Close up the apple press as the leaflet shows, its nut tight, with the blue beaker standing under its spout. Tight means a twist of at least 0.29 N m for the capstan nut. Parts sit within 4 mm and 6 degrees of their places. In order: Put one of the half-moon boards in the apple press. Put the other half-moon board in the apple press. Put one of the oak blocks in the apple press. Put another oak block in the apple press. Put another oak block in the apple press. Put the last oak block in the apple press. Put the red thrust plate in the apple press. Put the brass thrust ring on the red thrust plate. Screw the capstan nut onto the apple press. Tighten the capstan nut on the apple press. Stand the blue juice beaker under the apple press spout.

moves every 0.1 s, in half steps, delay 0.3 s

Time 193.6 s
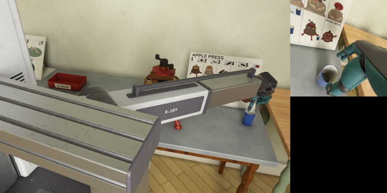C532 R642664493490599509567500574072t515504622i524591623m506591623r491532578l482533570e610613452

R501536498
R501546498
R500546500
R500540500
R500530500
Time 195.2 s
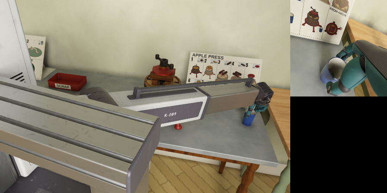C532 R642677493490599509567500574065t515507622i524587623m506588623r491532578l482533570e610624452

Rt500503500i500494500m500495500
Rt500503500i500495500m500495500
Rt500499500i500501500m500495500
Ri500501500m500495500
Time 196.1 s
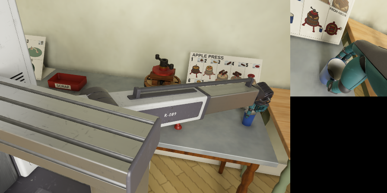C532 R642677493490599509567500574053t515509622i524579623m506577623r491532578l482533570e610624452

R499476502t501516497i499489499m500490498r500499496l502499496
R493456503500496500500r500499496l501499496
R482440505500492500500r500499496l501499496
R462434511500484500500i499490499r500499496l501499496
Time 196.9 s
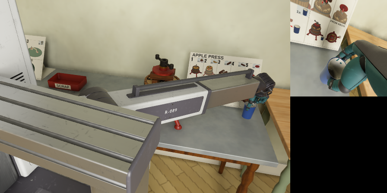C532 R637664494490599508562500578049t515513622i524577623m507578623r492529571l484530561e607612452

R404486531499462502500r500500496l500501499
R404498531499462502500
R404510531501462503500
R407526531501464503500
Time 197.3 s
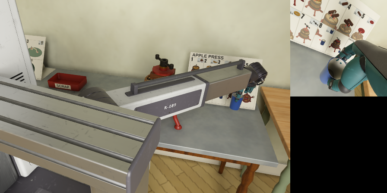C532 R618654500488599505539500592049t515513622i524577623m507578623r492528567l483531558e597604455

R415542529502464501500
R426556524502464501500r500501497
R435566520499468502500
R448562514499476502500
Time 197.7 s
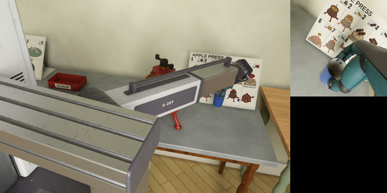C532 R595657506487599501509500600049t515513622i524577623m507578623r492528565l483531557e583608462

R464544508502486501500
R479526503502492501500
hold
R497504501
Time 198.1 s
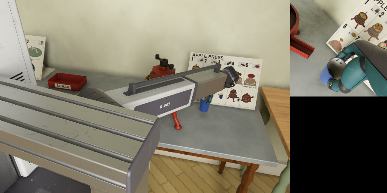C532 R583668510487599498489501599049t515513622i524577623m507578623r492529564l483531557e578616466

hold
hold
R486510500498500499500
R472518499
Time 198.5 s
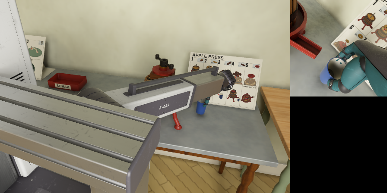C532 R580671510487599498485500599049t515513622i524577623m507578623r492529564l483531557e577619466

R463520498498502499500
R462516497
R460510496
R463506495
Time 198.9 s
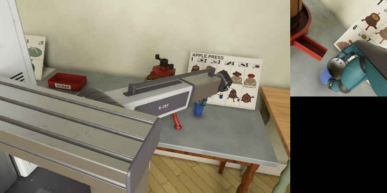C532 R576674510487599497485501599049t515513622i524577623m507578623r492529564l483531557e574620466

R473510497
R484514499
R493510500
hold
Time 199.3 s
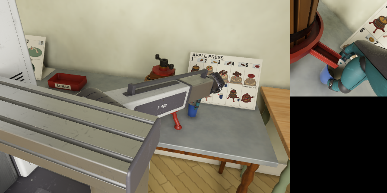C532 R568676509488599497486501599049t515513622i524577623m507578623r492529564l483531557e565622465

hold
Rt500508499i500495500m500495499r500500499l501500500
R500504500t500499500i500499500m500501500r500500499l500500499
Ri500501500r499500500l500500501
Rr499500500l500500501
Rt500499500i500501500m500501500r500500501
Ri500501500m500501500r501500500
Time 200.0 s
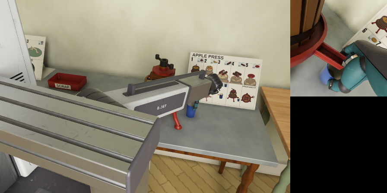C532 R566677508488599497486501599051t515512623i524578623m507579623r493529564l483531556e564623465

Rt500495500i500505500m500505500
Rt500493499i500510499m500509500r499501505l500500506
Rt500491499i500512499m500511500r499501506l500500509
Rm500509500l500500506
Rt500498500r500500506l500501507
Rr500500505l500501506
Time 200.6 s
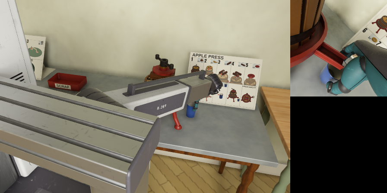C532 R566677508488599497486501599065t515506622i524586623m507586623r492529568l483531560e564623465

R509496501l500501506
R519484503r499501502l500501502
R535470505r499501502l500501502
R551458506
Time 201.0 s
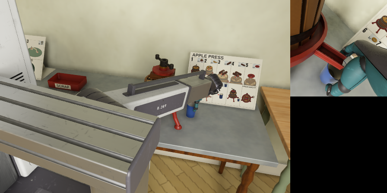C532 R566677508488599497486501599075t515502622i524593622m507593623r492530576l482531568e564623465

R555446507
R548434507
R537424505
R527422503
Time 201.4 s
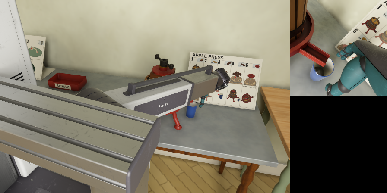C532 R575669510488599497486501599075t515502622i524593622m507593623r491531578l482532570e570617466

R517436504
R511458502
R506478502
R502492501
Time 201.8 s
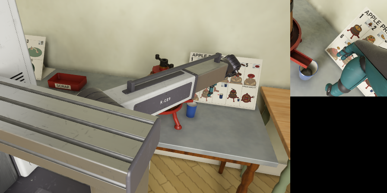C532 R583652511488599497486501599075t515502622i524593622m507593623r491531578l482532570e578603467

hold
hold
hold
hold
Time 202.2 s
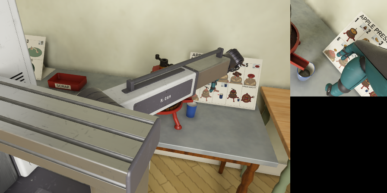C532 R584647511488599497486501599075t515502622i524593622m507593623r491531578l482532570e579598468

hold
hold
hold
hold
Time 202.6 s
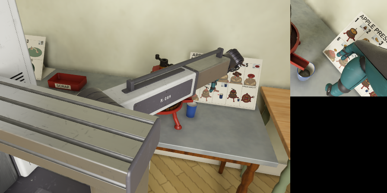C532 R584647511488599497486501599075t515502622i524593622m507593623r491531578l482532570e579598468

hold
hold
hold
hold
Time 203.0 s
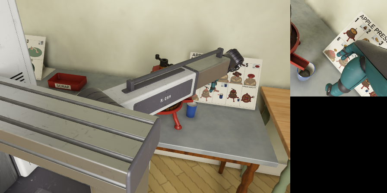C532 R584647511488599497486501599075t515502622i524593622m507593623r491531578l482532570e579598468

done
